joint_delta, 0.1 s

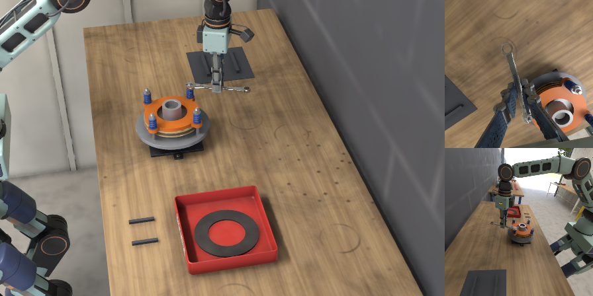R joints 2 46 10 59 -7 76 26, 656 34 137, 0 1 -100, -34 -94 -1, 12. Torso joints 328. Base. Camera 363 -1563 1231, 14 76 -63, 98 -19 -1

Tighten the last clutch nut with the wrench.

R501491487514502497536488 B500500500
